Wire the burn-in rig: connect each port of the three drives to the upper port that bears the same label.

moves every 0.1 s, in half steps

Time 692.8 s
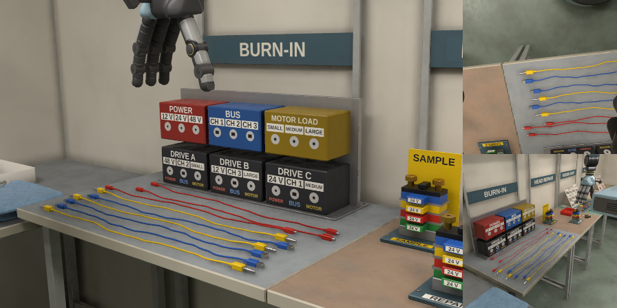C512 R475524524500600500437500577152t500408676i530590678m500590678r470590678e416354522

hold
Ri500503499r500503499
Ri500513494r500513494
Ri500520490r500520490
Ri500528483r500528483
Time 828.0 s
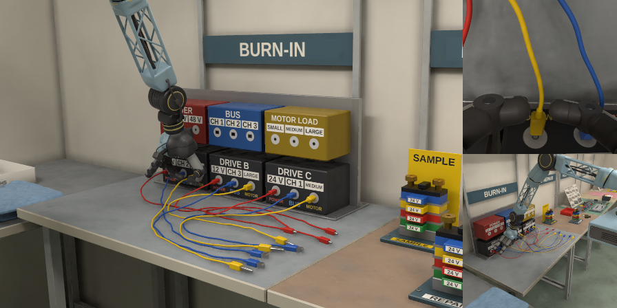C512 R463614683512595530421491560016t500479658i530625657m500518660r470625656e419450610

Rm500495500
Rt500504500m500495500
Rt500504500m500495500
Rt500504500m500495500
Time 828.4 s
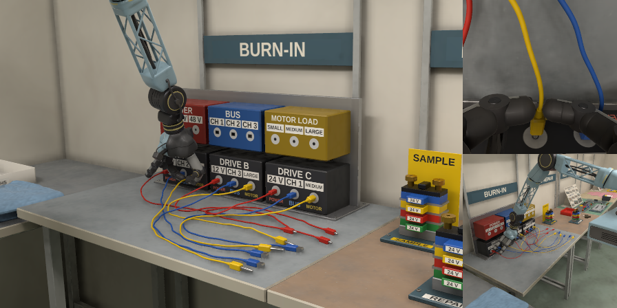C512 R463614683512595530421491560006t500484658i530625657m500513660r470625656e419450610

Rt500504500m500495500
Rt500500499m500499499
Rt500507495i500498502m500487492r500497502
Rt500514490i500494505m500477484r500494505
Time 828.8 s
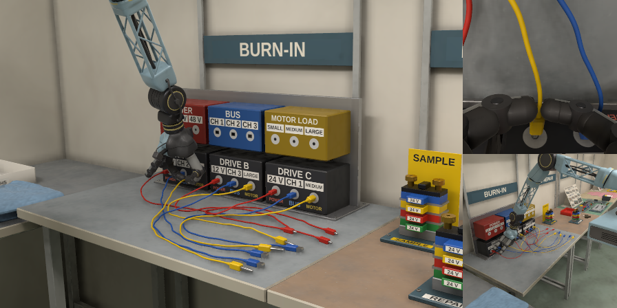C512 R463613683512595530421491560002t500485659i530625657m500511661r470625657e419450610

Rt500519487i500491508m500471478r500493506
Rt500518488i500492507m500472479r500492506
R502498502i500492506m500473480r500492506
R507498507t500514491i500492506m500477484r500492506
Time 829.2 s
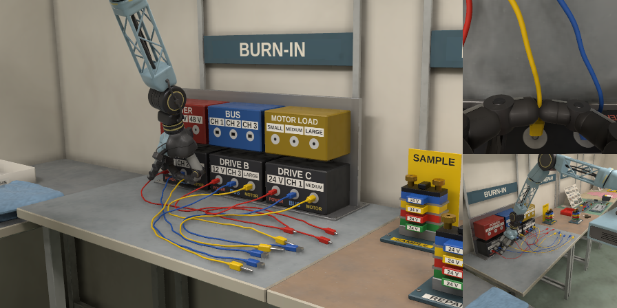C512 R463614683512595530421491560000t500488657i530616664m500508659r470616664e419450610

R510496511t500511493i500492505m500481488r500492505
R514496514t500512493i500497502m500480487r500492505
R517496518t500514492m500477485r500492505
R519496522t500516490m500474482r500492505
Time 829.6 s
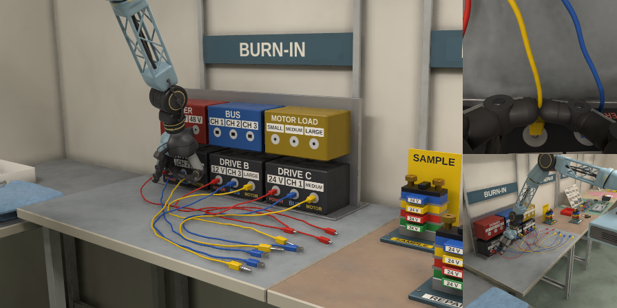C512 R464613684512595530421491560000t500487657i530604673m500509659r470608670e419451610

R521496523500500500500t500517489m500472480r500492505
R523498523i500503498
R519498520
Rr500495503
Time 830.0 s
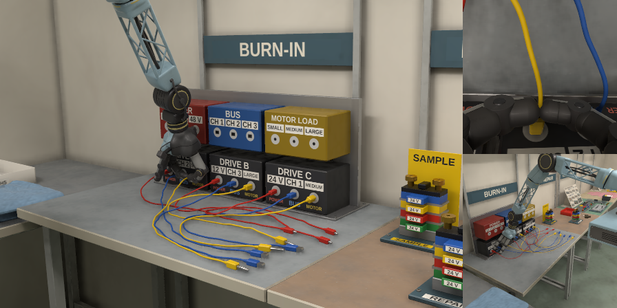C512 R465613686511595530421490560000t500488657i530605672m500509659r470605672e420453610

hold
hold
R507498507t500515491i500505496m500475483r500499500
R500498500t500505496i500510493m500488492r500510494
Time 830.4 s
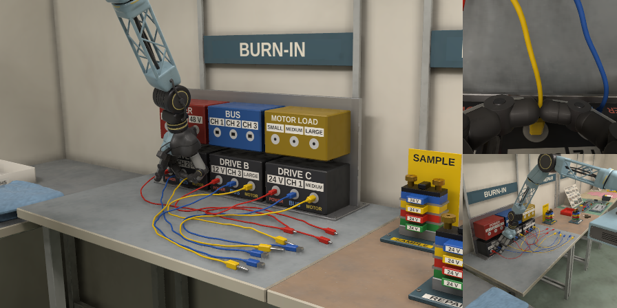C512 R465613686512595530421490560000t500488657i530605672m500509659r470601674e420453610

R500498498t500494501i500517487m500505499r500519487
R500496498t500489502i500516488m500512501r500517488
R497482492498500500500t500489502m500512501r500518486
R495466477498504500500t500492501i500505495m500509501r500510492
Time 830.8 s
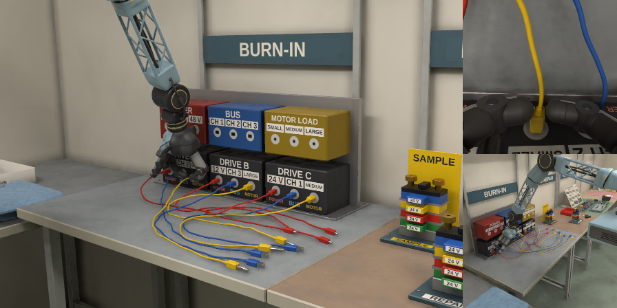C512 R465612685512595530421491560015t500480658i530619662m500518660r470620661e419451610

R499456450500512500500t500497500i500505495m500503500
R505460423500522500500i500505496
R515474403500530500500i500503497m500499500
R519488392500534500500i500505496
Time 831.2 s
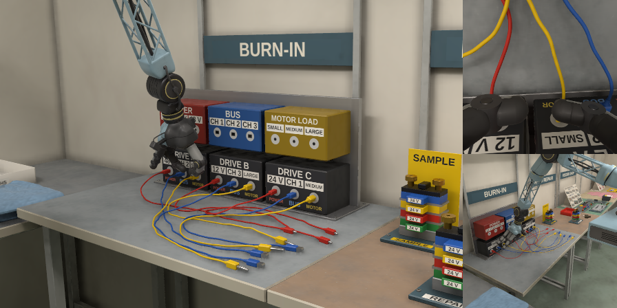C512 R466604671517594528430491571021t500477658i530622659m500521660r470624658e419439605

R522498386500538500500
R524502386500538500500
R525502388500538498500
R525504388500538498500
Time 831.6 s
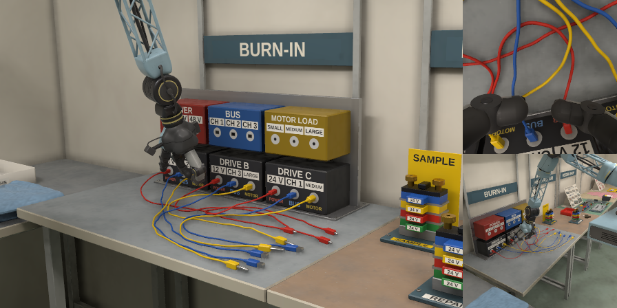C512 R471604648524594524451491587021t500477658i530625657m500521660r470624658e421432599

R525504388500538498500
R525504388500538498500
R525504388500538498500e521488465
R525504388500538500500
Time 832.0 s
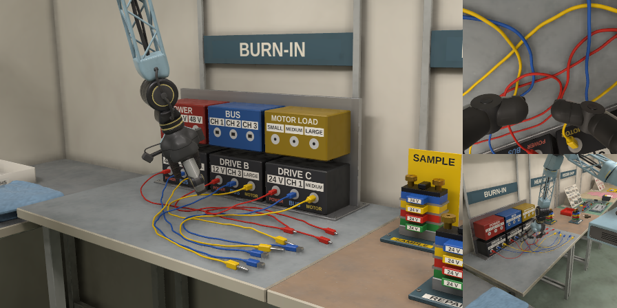C512 R477605625531594517477491597021t500477658i530625657m500521660r470624658e426429591

R524502386500538500500
R525502388498536498500
R525502390498536498500
R525504390498538498500
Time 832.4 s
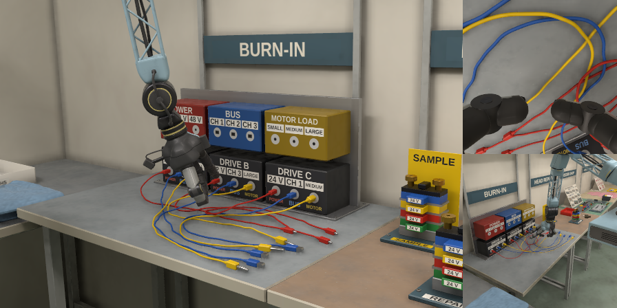C512 R482605601535593508503491600021t500477658i530625657m500521660r470624658e431428583

R528502385500538498500
R525502388500538498500e526500456
R525502388500538498500
R525504390498538498500
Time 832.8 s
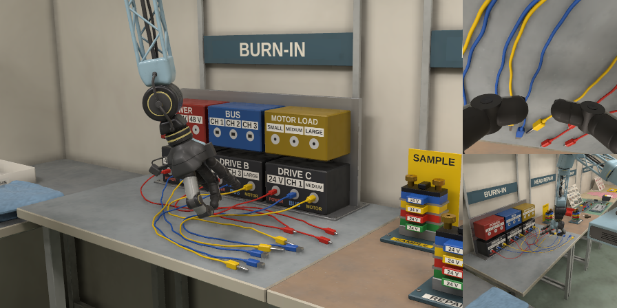C512 R487606578537593498530490595021t500477658i530625657m500521660r470624658e436428574

R527504387498538500500
R525504390498538500500
R526504393498536498500
R523508402498532498500
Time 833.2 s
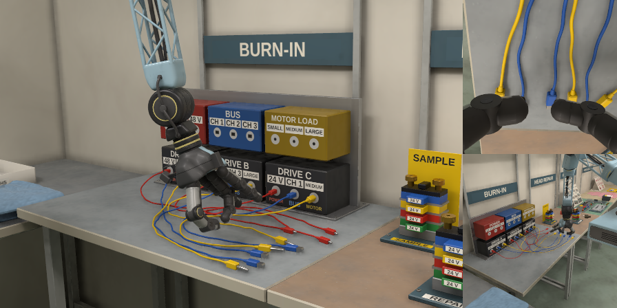C512 R493607555535593487554491584021t500477658i530625657m500521660r470624658e440430568

R519514419498528498500e520520473
R515522435500522500500e521526477
R510528456500514500500e518528487
R507528475498508500500e515528494
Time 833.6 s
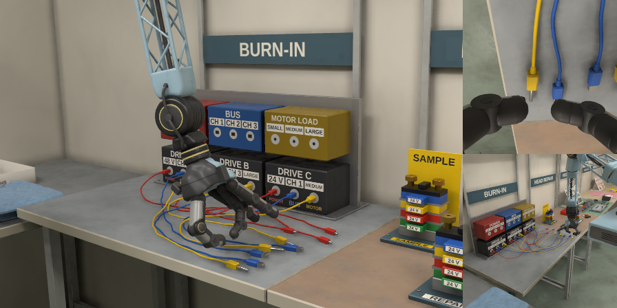C512 R496610541533593482566491574021t500477658i530625657m500521660r470624658e445434563

R501518492e510518497
Re502506500
Re500500500
Re500500500
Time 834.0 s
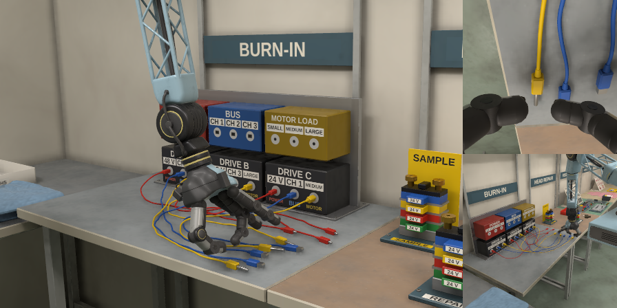C512 R496613539533592480568492573021t500477658i530625657m500521660r470624658e446437562

R500500500e500500502
Re500502502
R500502500
R500512500500496500500
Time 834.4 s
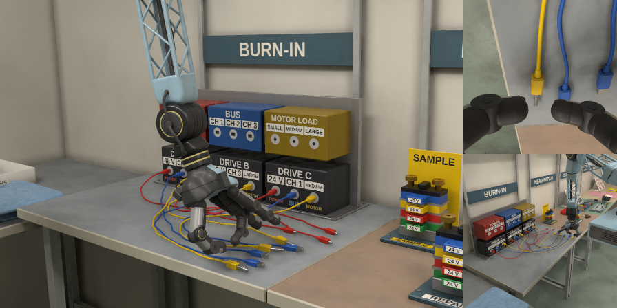C512 R496613539533592480568492573021t500477658i530625657m500521660r470624658e446437562

R502524498500492500500
R502536498500492500500
R502538498502494498500
R502534500502496498500
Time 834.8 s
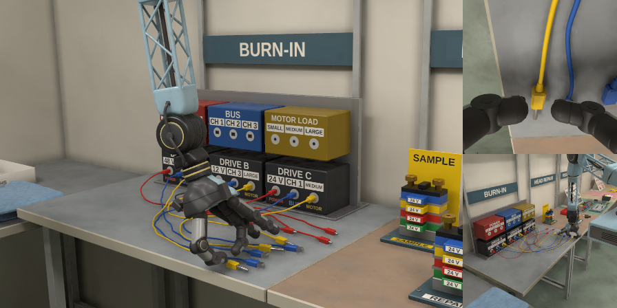C512 R497620539534592482565491576021t500477658i530625657m500521660r470624658e449442558

R500524498
R500512500
hold
hold
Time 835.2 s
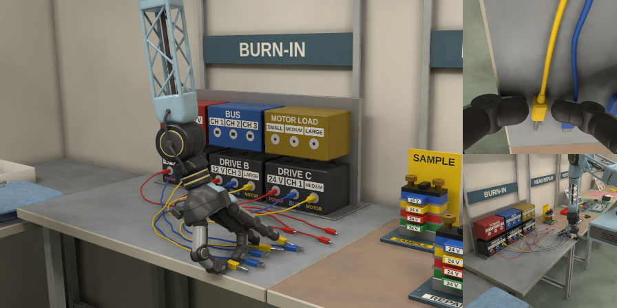C512 R497622539534592482564491576020t500477657i530625657m500521660r470624658e451444556

Rt500503500m500497500r500501499
Rt500504501m500495500
R500504502500500500500m500495500
Rt500503501m500495500
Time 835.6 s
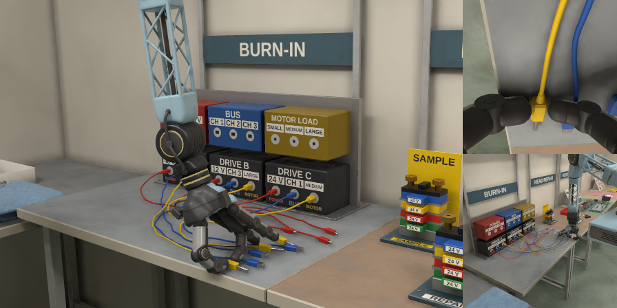C512 R497622539534592482564491576013t500481657i530625657m500517660r470623659e451445557

Rt500503501m500495500
Rt500501499i500499501m500495497r500501499
Rt500508495i500495504m500484490r500498501
Rt500514490i500493506m500475482r500495504
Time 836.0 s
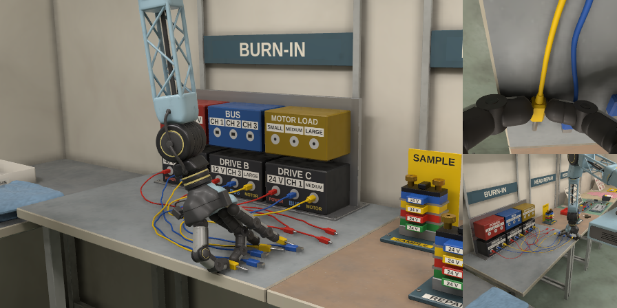C512 R497623539534592482564491577009t500482657i530623658m500514659r470621660e451445557

Rt500516490i500493506m500474482r500492506
Rt500517490i500492506m500473482r500494505
Rt500517491i500492506r500496503
Ri500492506r500498501
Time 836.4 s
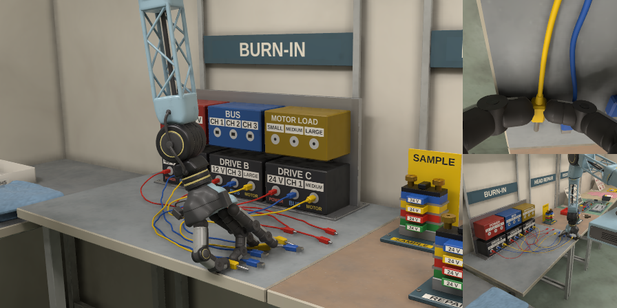C512 R497623539534592483564491576007t500483656i530617663m500513659r470611669e451445556

Ri500492506m500472482
hold
Rt500517490i500492506r500495503
Ri500510492r500512491
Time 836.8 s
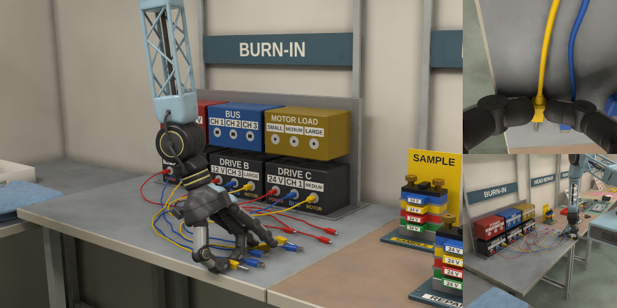C512 R497623539535592483564490577007t500483657i530616665m500513659r470608670e451445555

Ri500515487r500514489
Ri500512489
Ri500507493r500511491
Ri500500501
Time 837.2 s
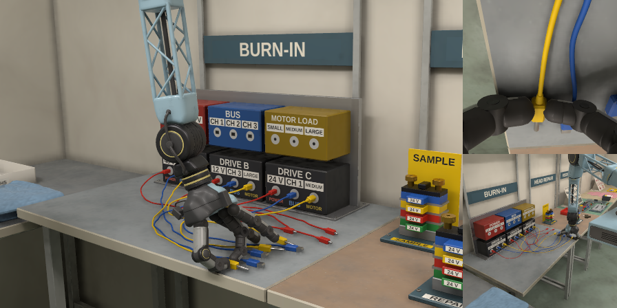C512 R497623539534592483564491576007t500483657i530628654m500513659r470622659e451445556

Ri500498503
Ri500497503
hold
hold
hold
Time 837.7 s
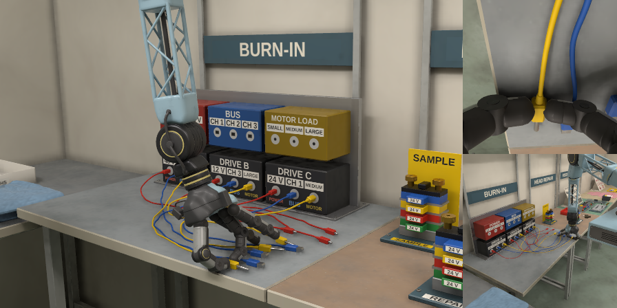C512 R497623539534592482564491576007t500483657i530626656m500513659r470627655e451445557

R498482502500498500500
R499460508500496500500
R504440526500486500500e478446503
R508434543500478500500e473440508
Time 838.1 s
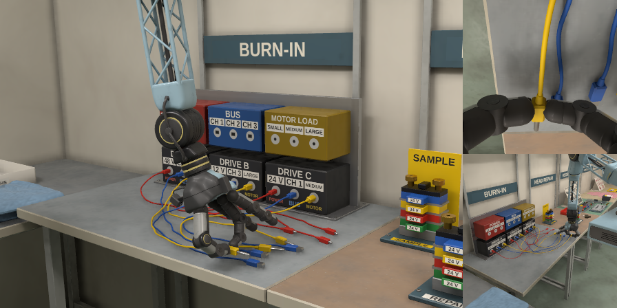C512 R497614542536592485558491581007t500483657i530625656m500513659r470627655e448438557

R512440559500470500500e473446510
R512452569498464500500e477458511
R512460573498462500500e481466509
R514462575500462500500e483470506
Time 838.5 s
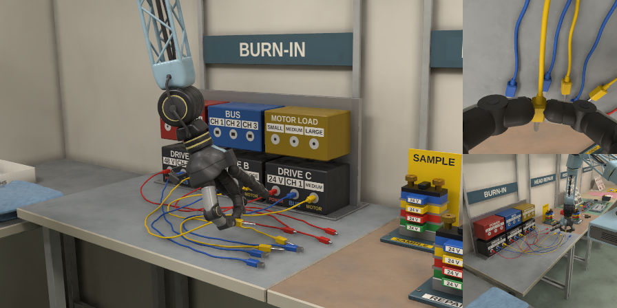C512 R500604557538592493536492593007t500483657i530625656m500513659r470627655e443429559

R514462573500460500500
R514462573500460500500
R514464573500462500500
R514464575500462500500
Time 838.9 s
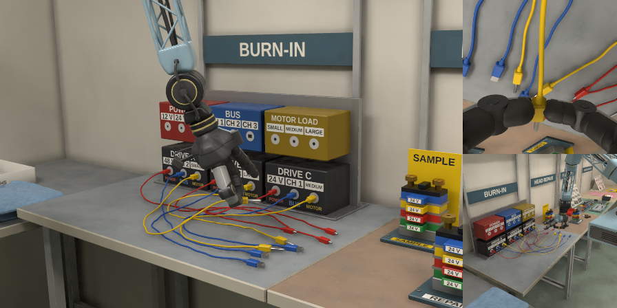C512 R503597572539592504509492599007t500483657i530625656m500513659r470627655e440423560

R512464575500462500500
R514462573500462500500
R516462572502462500500
R514464573500462500500
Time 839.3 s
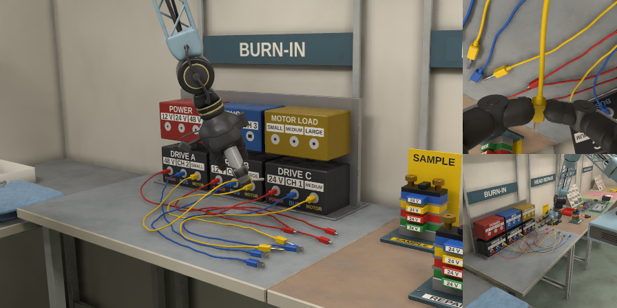C512 R505589588536592514482492598007t500483657i530625656m500513659r470627655e438419560

R514464573500462500500
R514462573500462500500
R516462572502462500500
R516464570502460500500
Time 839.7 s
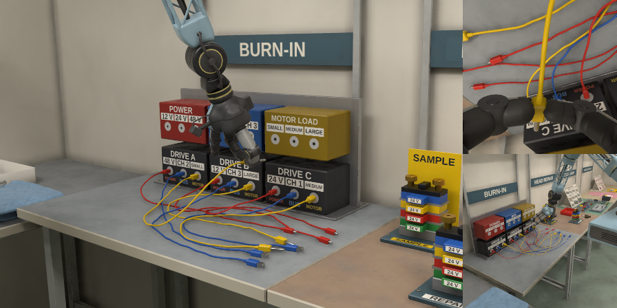C512 R509581603531592523455493589007t500483657i530625656m500513659r470627655e437417557

R514464573500460500500
R514464573500462500500
R516468572500464502500
R517476566502468502500e515520490
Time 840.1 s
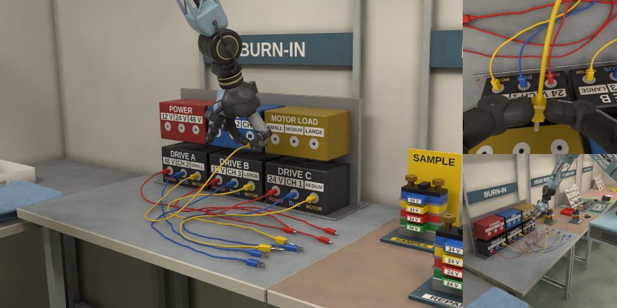C512 R511575618523593530433493574007t500483657i530625656m500513659r470627655e439418553

R521490562502474500500e516528500
R518502556502478500500
R518514542500486500500
R518518526
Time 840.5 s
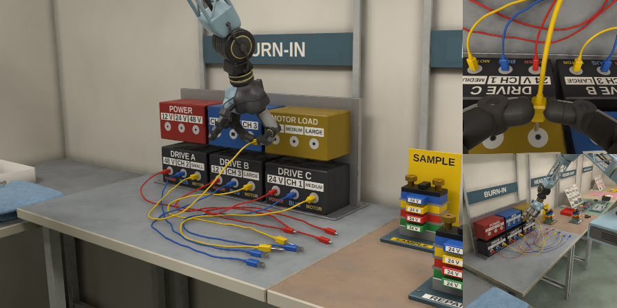C512 R515576628519593533424493564007t500483657i530625656m500513659r470627655e443424554

R508514515502498500500
hold
hold
hold
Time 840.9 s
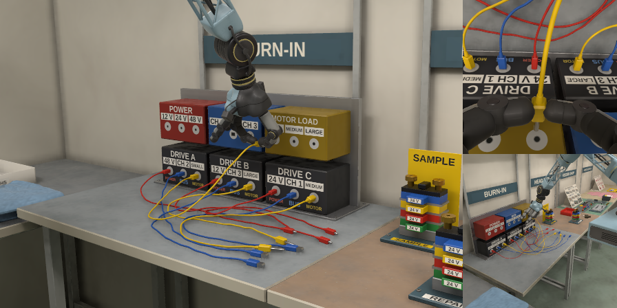C512 R516577630519592534423492564007t500483657i530625656m500513659r470627655e444427555

hold
R505500507
R510498515
R513500520
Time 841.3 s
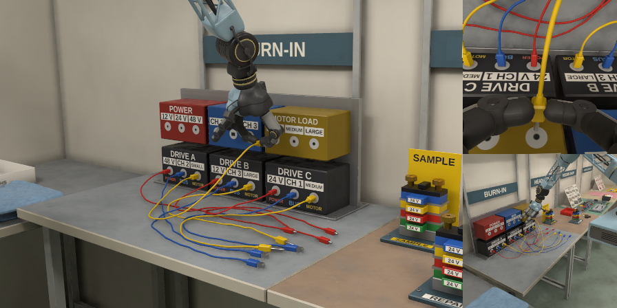C512 R517577632519592534423492564007t500483657i530625656m500513659r470627655e444428555

R513500520
R514498516
R516498514500500498500
R516500516500498498500
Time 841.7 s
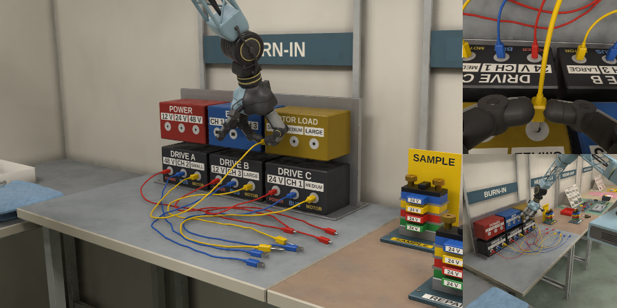C512 R520577635519592533423493564007t500483657i530625656m500513659r470627655e444430558

R515502518
R516498516500496500500
R514498512
R512498511
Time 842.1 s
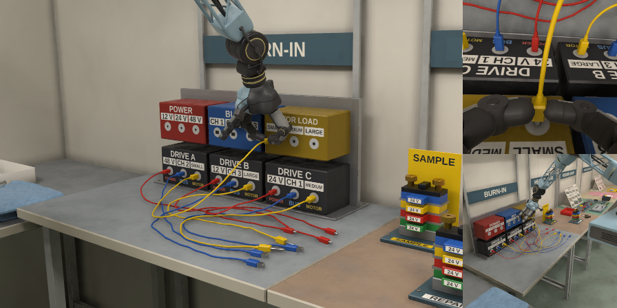C512 R523577638518592534422493562007t500483657i530625656m500514659r470627655e445433559

hold
hold
hold
hold
R502500502t500513493m500478487
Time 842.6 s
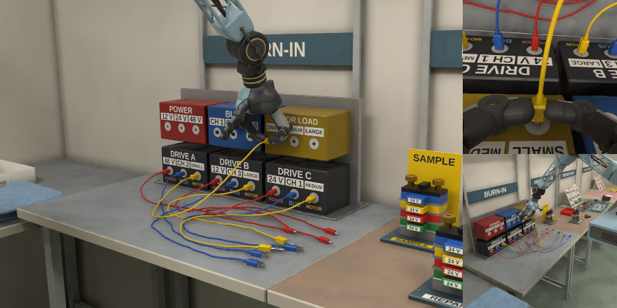C512 R523577638519592534422493562007t500483657i530625656m500514659r470627655e445434559

R500500498t500505498m500492497
R495500493497498505500t500499500m500499500
R488502486493496507500m500501500
R485504482493496509500t500499499
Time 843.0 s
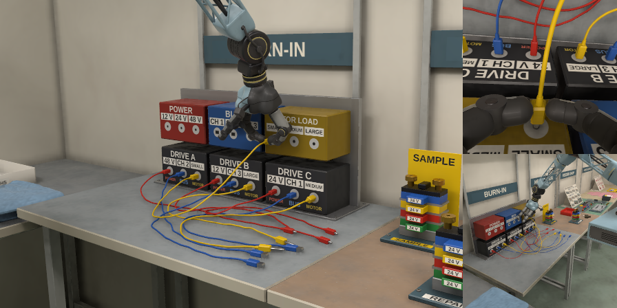C512 R521577637515594532421492561011t500481657i530625656m500516660r470627655e445433559

R485504482495496507500t500499499m500500499
R492502489497498505500t500497499m500502499
R497502496t500498500m500503500
Rt500499501m500503500r500499501
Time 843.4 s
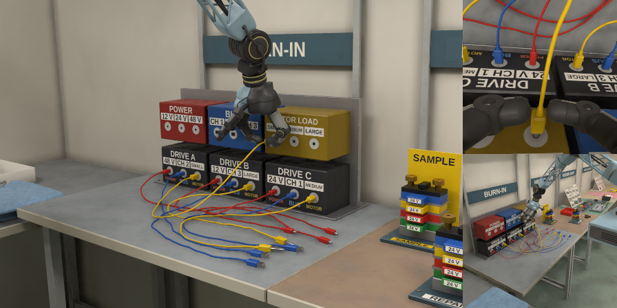C512 R520577635512595530421491560014t500479656i530625656m500517659r470627655e446433559

hold
Rt500502501i500499501m500499500r500498502
Rt500505501m500496501
Rr500499501
Rt500505500m500495500
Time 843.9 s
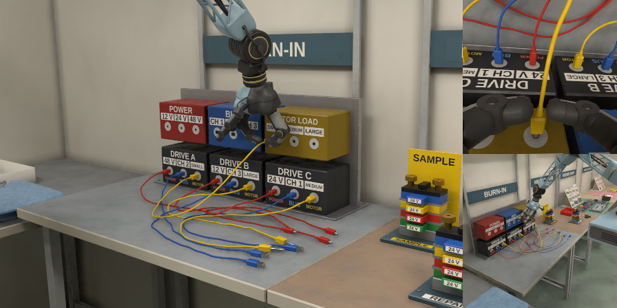C512 R520577635512595530421491560009t500483658i530625657m500515660r470625657e446433559

Rt500504500m500495500
Rt500504500m500495500
Rt500502498m500494497
Rt500510493i500497503m500483489r500496503
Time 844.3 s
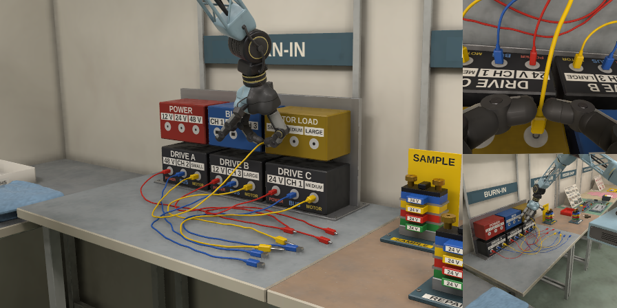C512 R520577634512595530421491560004t500485659i530625657m500512661r470625657e445433559

Rt500517489i500493506m500473481r500493506
Rt500519487i500491507m500473480r500492506
Rt500519487i500490508m500475482r500492506
R505498503t500519487i500493505m500475483r500492506
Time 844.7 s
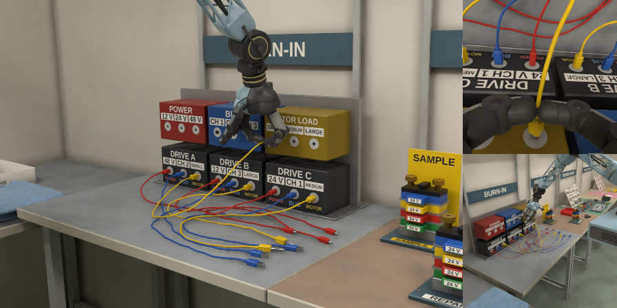C512 R520578635512595530421491560000t500486658i530613667m500508657r470616664e445433559

R507496509i500496502r500492505
R512496512t500519487i500498502r500492505
R514496516i500495503m500474483r500492505
R519494520i500493504r500492505
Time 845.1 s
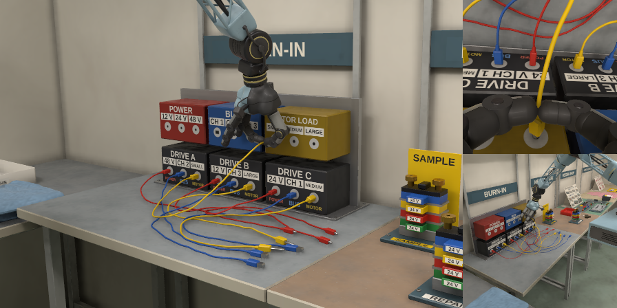C512 R520578635512595529421491561000t500486658i530609669m500508657r470608669e446434560

R521494523r500492505
R526494529i500496502r500493504
R528494530i500496502
hold
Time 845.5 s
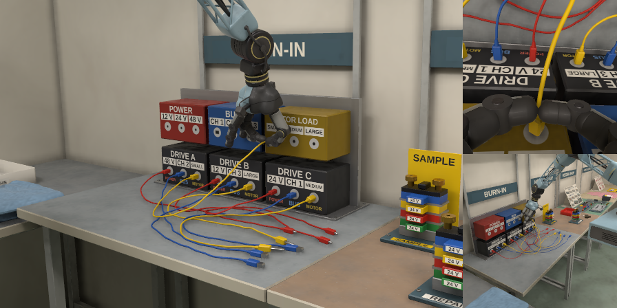C512 R522578637512595530421491561000t500486659i530601674m500508658r470598675e446436561

R516494516500498500500i500496502
hold
hold
Rt500519486i500498501r500499500
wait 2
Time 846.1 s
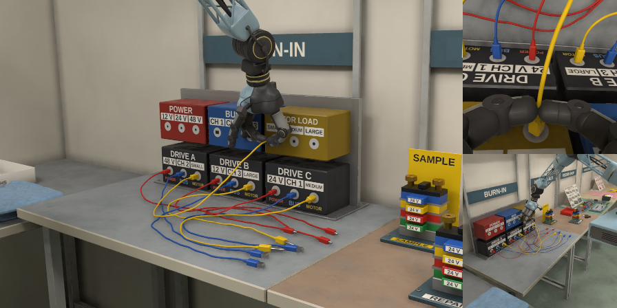C512 R522578637512595529421491561000t500486659i530597676m500508658r470597675e446436561

Ri500499500r500497501
R514496512t500518487i500500499m500474483r500498501
R507496505t500511492i500510495m500485491r500506497
R500498498t500498497i500520488m500502499r500519489
Rt500492499i500526483m500512502r500522486
